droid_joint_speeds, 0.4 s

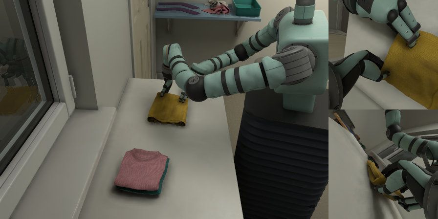R joints 40 31 -51 89 130 -35 -83, 453 52 827, 21 67 -72, -6 74 67, 29, tips 13 19 105, 18 60 105, 3 61 105. L joints 70 22 -56 75 87 -112 0, 549 68 848, 21 64 -74, -6 76 65, 4, tips 14 -32 103, 17 -49 105, 4 -49 104. Torso joints 232. Base. Camera 200 1105 1542, 25 -78 -58, -95 -32 1

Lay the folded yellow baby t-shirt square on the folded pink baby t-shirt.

[0.01, 0.00, -0.01, 0.01, -0.01, 0.01, 0.01, 1.00, 0.005, 0.048, -0.016, -0.003, -0.034, -0.010, 0.000, -0.018, -0.005, 0.00, 0.00, 0.00, 0.00, 0.00, 0.00, 0.00, 1.00, 0.000, 0.000, 0.000, 0.000, 0.000, 0.000, 0.000, 0.000, 0.000, 0.000, 0.000, 0.000, 0.000]
